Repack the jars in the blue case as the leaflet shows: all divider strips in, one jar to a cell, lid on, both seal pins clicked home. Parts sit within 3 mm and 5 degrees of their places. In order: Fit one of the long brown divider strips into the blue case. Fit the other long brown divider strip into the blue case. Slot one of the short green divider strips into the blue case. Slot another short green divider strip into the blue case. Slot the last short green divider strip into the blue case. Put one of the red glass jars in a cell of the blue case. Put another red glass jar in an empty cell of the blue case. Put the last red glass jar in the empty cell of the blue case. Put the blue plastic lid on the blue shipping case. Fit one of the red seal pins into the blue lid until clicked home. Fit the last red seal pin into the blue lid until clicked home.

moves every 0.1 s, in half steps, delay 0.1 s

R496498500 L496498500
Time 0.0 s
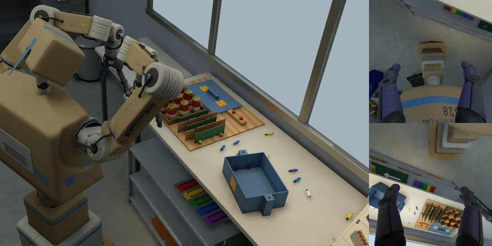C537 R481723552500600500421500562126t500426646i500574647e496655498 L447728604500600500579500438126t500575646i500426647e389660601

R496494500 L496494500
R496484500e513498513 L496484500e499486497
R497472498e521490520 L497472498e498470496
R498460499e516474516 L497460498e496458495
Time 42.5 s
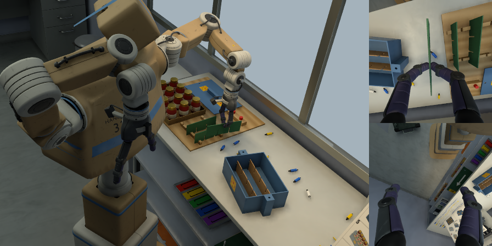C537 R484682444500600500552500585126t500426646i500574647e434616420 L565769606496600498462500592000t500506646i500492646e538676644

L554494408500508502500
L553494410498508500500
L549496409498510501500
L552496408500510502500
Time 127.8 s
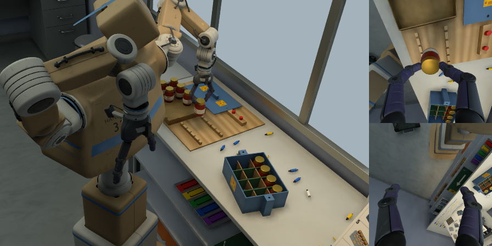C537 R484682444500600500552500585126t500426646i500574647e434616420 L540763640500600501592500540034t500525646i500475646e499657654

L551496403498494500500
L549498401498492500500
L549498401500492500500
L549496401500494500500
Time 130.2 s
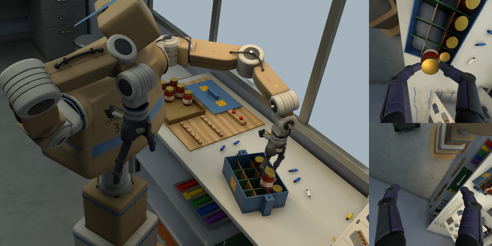C537 R484682444500600500552500585126t500426646i500574647e434616420 L599763531499600500579500561034t500525646i500475646e570672571

hold
hold
hold
L495496503
L495496505
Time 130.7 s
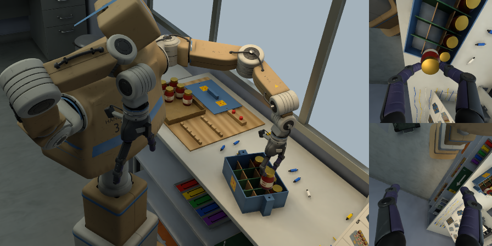C537 R484682444500600500552500585126t500426646i500574647e434616420 L599763531500600500579500561034t500525646i500475646e570672571

hold
hold
hold
L495524503
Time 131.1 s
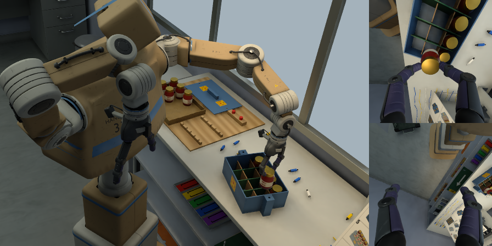C537 R484682444500600500552500585126t500426646i500574647e434616420 L599763532500600500579500561034t500525646i500475646e570672572

L495552503
L495564503
L496558501
L496560501
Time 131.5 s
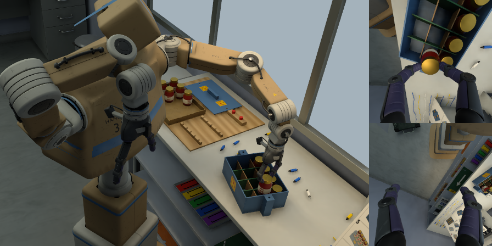C537 R484682444500600500552500585126t500426646i500574647e434616420 L599774532499600500579500561034t500525646i500475646e569678570

L498560500
L498554500
L498538501500500498500
L498518501
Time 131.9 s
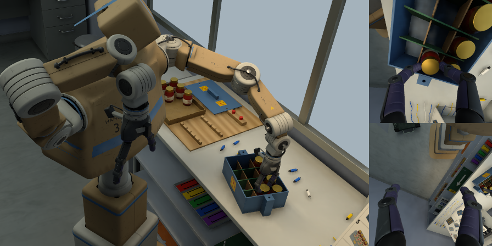C537 R484682444500600500552500585126t500426646i500574647e434616420 L599788532499600501579500561034t500525646i500475646e567688565

hold
L498496501
hold
hold
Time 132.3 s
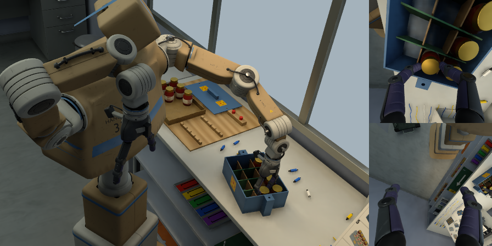C537 R484682444500600500552500585126t500426646i500574647e434616420 L599788532500600501579500561034t500525646i500475646e567689565

L496500501
L494504501t500488497i500519494
Lt500496499i500507498
Lt500501500i500499500
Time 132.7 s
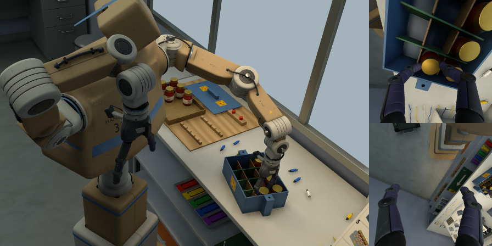C537 R484682444500600500552500585126t500426646i500574647e434616420 L599789532500600501579500561035t500526646i500475646e566689564

Lt500503500i500497500
Lt500503500i500496500
hold
hold
hold
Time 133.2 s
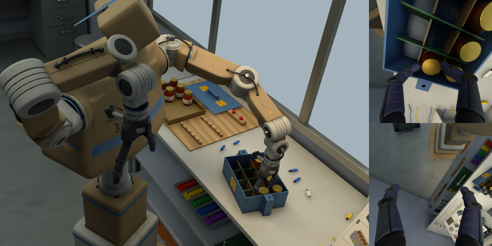C537 R484682444500600500552500585126t500426646i500574647e434616420 L599789532500600501579500561042t500529646i500471646e566690564

L497490503
L495462505t500501500
L493434513t500503500i500497500
L479434544500502500500
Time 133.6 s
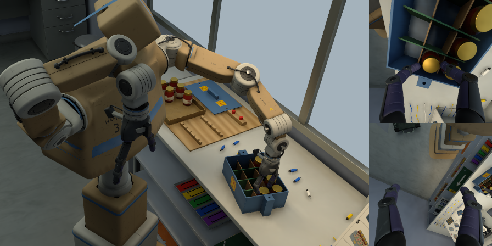C537 R484682444500600500552500585126t500426646i500574647e434616420 L598785532500600500579500561043t500530646i500470646e567688566

L464454580500504502500
L455476600500506502500e507474613
L454492604500506502500t500501500e497480604
L451498605500506502500
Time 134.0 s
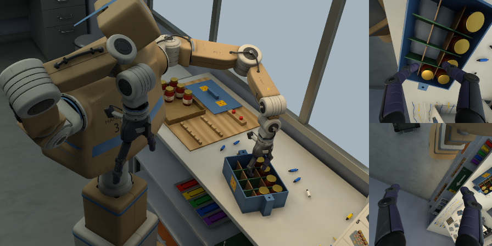C537 R484682444500600500552500585126t500426646i500574647e434616420 L592777548500600500581500559048t500532646i500468646e570680586

L451498605500506502500
L451496605502508500500
L454496602502508500500
L454496602500506502500
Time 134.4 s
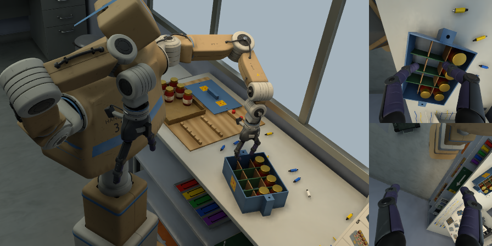C537 R484682444500600500552500585126t500426646i500574647e434616420 L581777573501600501584499554049t500533646i500468646e564677614

L454498602500506502500
L452498602502506500500
L452498602502506500500
L452496604500506500500
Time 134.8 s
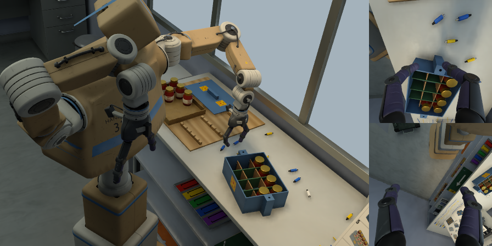C537 R484682444500600500552500585126t500426646i500574647e434616420 L572777594500600501586500551049t500533646i500468646e550677633

L452496603500506500500
L452496603500506500500
L454498604502504500500
L454498602504506501500e413500544
